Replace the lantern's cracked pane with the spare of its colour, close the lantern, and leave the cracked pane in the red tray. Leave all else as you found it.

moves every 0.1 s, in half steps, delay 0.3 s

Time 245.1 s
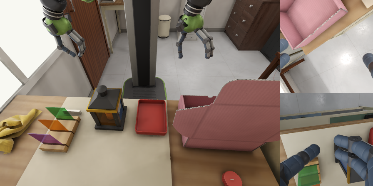C548 R431575379521598498598479504012t500487642i512516644m488516644e443533466 L543577367519590462434541563108t500563645i512438647m488438647e553532463

R542492527493436514500 L352492462522464525500
R543494529494436516500 L352492466526462526500
R540496531494438516500t500499500 L359492472527462523500
R537496530496444515500 L369492481528464520500
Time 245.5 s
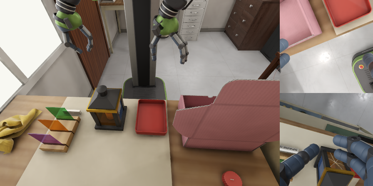C548 R438574384512599500589489544024t500479646i512520646m488520646e445534476 L516576360511596475417523550108t500563645i512438647m488438647e546528449

R528496525497456512500 L397492488527470517500
R521496519499470507500 L427492493520478511500
R512498512500482504500 L459494496512488508500
L482496499
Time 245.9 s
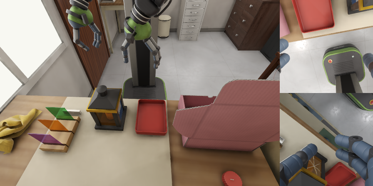C548 R444573388503600500571498570026t500478646i512521646m488521646e445535484 L495575357504600492406506535108t500563645i512438647m488438647e539522438

L496498500501498502500
hold
hold
hold
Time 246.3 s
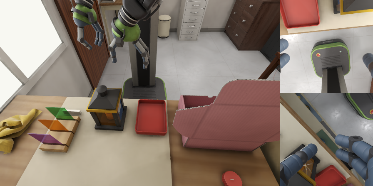C548 R446573390500600500563500578026t500478646i512521646m488521646e444534487 L487574357500600500404500528108t500563645i512438647m488438647e535517432

hold
hold
R503498503 L503498503
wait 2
R502498504
L502498504
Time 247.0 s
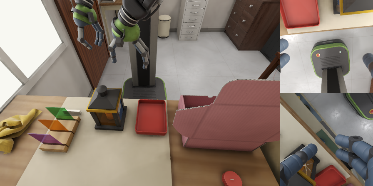C548 R446573390500600500563500578026t500478646i512521646m488521646e444534487 L487574356500600500404500527108t500563645i512438647m488438647e535517432

hold
B500499501
B502494504
B505484509
B509473515
B512463521
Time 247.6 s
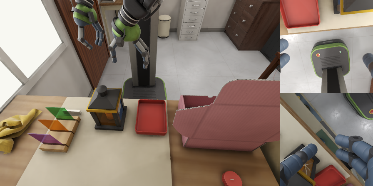C548 R446573390500600500563500578026t500478646i512521646m488521646e443534487 L487574357500600500404500527108t500563645i512438647m488438647e535517433

B515454526
B518448530
B519444533
B520442535
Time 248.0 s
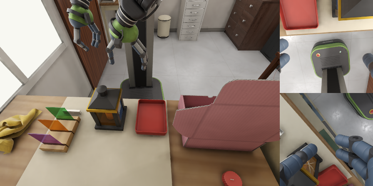C548 R442572385499600500560500580026t500478646i512521646m488521646e434534481 L484574353500600500403500523108t500563645i512438647m488438647e528517431

B520441535
B520443534
B518447531
B516452528
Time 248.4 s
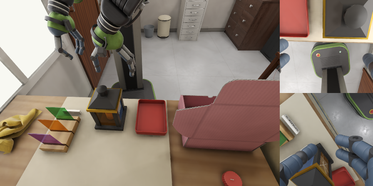C548 R428573371500600500551500586026t500478646i512521646m488521646e413534467 L473574344500600500401500514108t500563645i512438647m488438647e511517426

B513459524
B510468519
B507479513
B504490506
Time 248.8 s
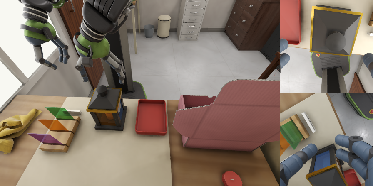C548 R417573355500600500542500591026t500478646i512521646m488521646e390534448 L464574332500600500400500503108t500563645i512438647m488438647e492517418

hold
hold
L503498504
hold
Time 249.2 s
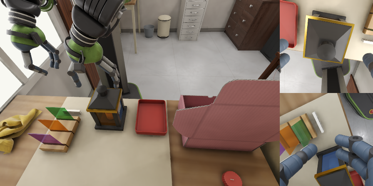C548 R413573350500600500539499592026t500478646i512521646m488521646e385534443 L462574329501600500400501500108t500563645i512438647m488438647e488518416

hold
hold
hold
hold
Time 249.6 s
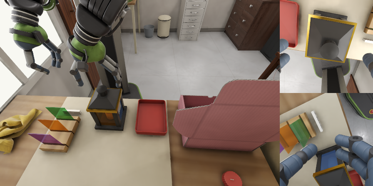C548 R415573351500600500539500592026t500478646i512521646m488521646e386534443 L463574330500600500400500500108t500563645i512438647m488438647e488517416

hold
hold
hold
hold
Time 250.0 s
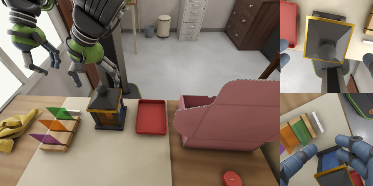C548 R414573350500600500539500592026t500478646i512521646m488521646e385534443 L462574329500600500400500500108t500563645i512438647m488438647e488517416

hold
R500498502
Re503512496 L500496502e500510498
Re503520494 Le500518498
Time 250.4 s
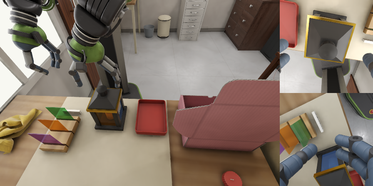C548 R414573350500600500539500592026t500478646i512521646m488521646e385534443 L463574329500600500400500500108t500563645i512438647m488438647e488517416

Re505528491 Le499526496
R500496502e505532489 Le499528496
Re506536487 Le499532496
Re506540485 Le499536494
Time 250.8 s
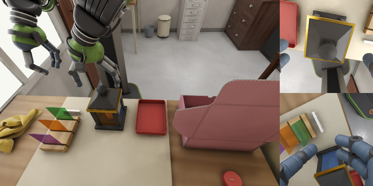C548 R414573350500600500539500592026t500478646i512521646m488521646e386536443 L463574329500600500400500500108t500563645i512438647m488438647e488519416

Re508544483 Le499540494
Re510548481 Le499542492
Re509550479 Le499542490
Re511550476 Le499542490
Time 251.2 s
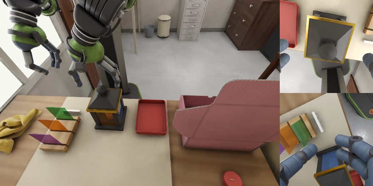C548 R414573350500600500539500592026t500478646i512521646m488521646e386542441 L463574329500600500400500500108t500563645i512438647m488438647e488525415

Re511550476 Le498542488
Re513550474 Le500542488
Re512548472 Le500542488
Re512548472 Le500540486
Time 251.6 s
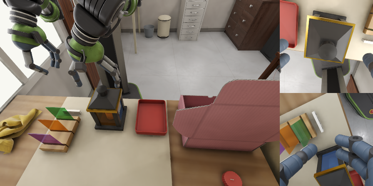C548 R414573350500600500539500592026t500478646i512521646m488521646e388551438 L463574329500600500400500500108t500563645i512438647m488438647e488533414

Re514546470 Le500538486
Re512542472 Le500534486
Re513538474 Le500530486
R500500502e511532476 L501500504e498526488
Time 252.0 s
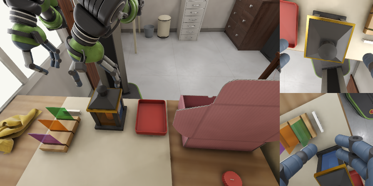C548 R414572350500600500539500592026t500478646i512521646m488521646e390560434 L463574329500600500400500500108t500563645i512438647m488438647e488541412

Re509528479 Le499522490
Re508522483 Le499516490
hold
Re505510491 L500500502e499506494
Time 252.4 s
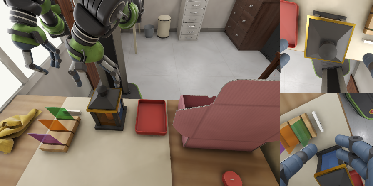C548 R414572350500600500539500592026t500478646i512521646m488521646e392567430 L463574329500600500400500500108t500563645i512438647m488438647e488547410

hold
hold
hold
hold
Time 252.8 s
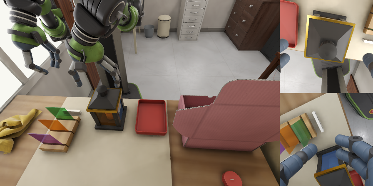C548 R414572350500600500539500592026t500478646i512521646m488521646e393570428 L463574329500600500400500500108t500563645i512438647m488438647e488550410

L501510504500502500500t500506500i500494500m500494500
L499520508t500509501i500489500m500489500
L498540512500506500500t500509501i500489500m500489500
L496554515500508500500t500507500
L496564517500510500500
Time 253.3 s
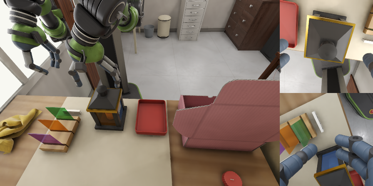C548 R414573350500600500539500592026t500478646i512521646m488521646e393571427 L463574329500600500400500500110t500564645i512437647m488437647e487550409

L496568519498510500500
L498564516498508500500
L498558512
L499550506500504500500
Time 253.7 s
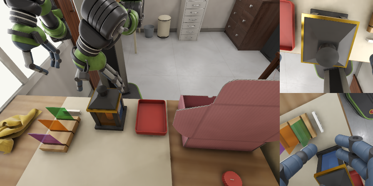C548 R414573350500600500539500592026t500478646i512521646m488521646e393571427 L462583331500600501400500504126t500575646i512426647m488426647e487553413

L499542504500502500500
L501532504
L500520502
L500510502
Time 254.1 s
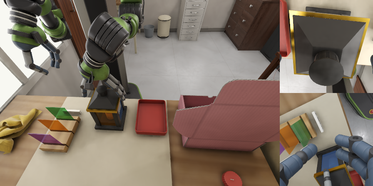C548 R414573350500600500539500592026t500478646i512521646m488521646e393571427 L462594333500600500400500508126t500575646i512426647m488426647e488555416

hold
hold
hold
Lt500495500i500505500m500505500
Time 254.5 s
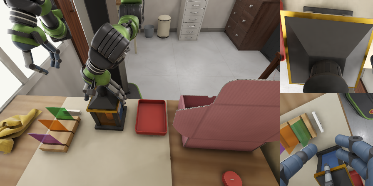C548 R414573350500600500539500592026t500478646i512521646m488521646e393571427 L461599333500600500400500509126t500575646i512426647m488426647e488556417

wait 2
Lt500496499i500504499m500504499
Lt500496500i500504500m500504500
Lt500495500i500504500m500504500
Lt500495500i500505500m500505500
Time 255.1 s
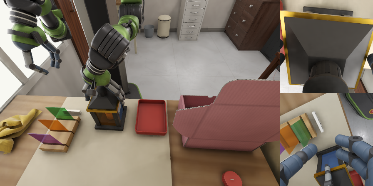C548 R414573350500600500539500592026t500478646i512521646m488521646e393571427 L461599333500600500400500509119t500569645i512433647m488433647e488556417

Lt500495500
Lt500498500i500501500m500504500
Lt500494501i500504501m500504501
Lt500486502i500510502m500510502
Lt500479503i500515503m500515503
hold
Lt500480502i500517502m500517502
L502492502
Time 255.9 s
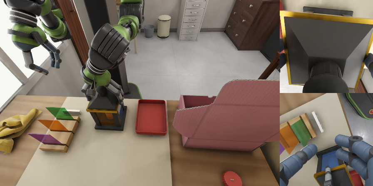C548 R414573350500600500539500592026t500478646i512521646m488521646e393571427 L461599333500600500400500509108t500562646i512437647m488437647e488556417

L502484502
L502472502
L500458502
L512450502500496500500
L533448504500490500500
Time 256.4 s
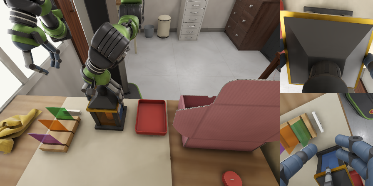C548 R414573350500600500539500592026t500478646i512521646m488521646e393571427 L462598333500600500400500509107t500562646i512437647m488438647e488556417

L565458504500480500500
L597474503500470500500
R510500503500498500500 L622488504500462500500
R526504501500496500500 L634494505500458500500
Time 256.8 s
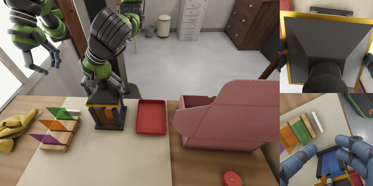C548 R414573350500600500539500592026t500478646i512521646m488521646e393571427 L465590333500600500400500505107t500562646i512437647m488437647e488555416

R552510497502490500500 L636494504500458500500
R580514495504484499500 L636496504500458500500
R602518493504480499500 L635496502500458500500
R614520491504478497500 L635496502500456500500
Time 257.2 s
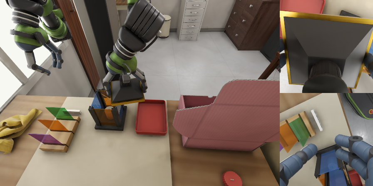C548 R417573350500600500538500593026t500478646i512521646m488521646e393571427 L487588334500600500402500481107t500562646i512437647m488437647e496557419

R618522490504478497500 L635494502500456498500
R618522492506478497500 L634494504500458498500
R614524493506478497500 L634494504500458498500
R606526492504478497500 L633496503500458498500
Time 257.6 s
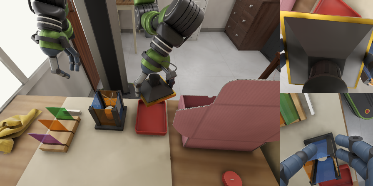C548 R435577348500600503526497597026t500478646i512521646m488521646e398569423 L511588334499600500410499456107t500562646i512437647m488437647e505558421

R584534493502484498500 L632496503500458498500
R556546497502488498500 L628494503500458498500
R528548500 L611494503500464500500
R508540503 L583494503500472500500
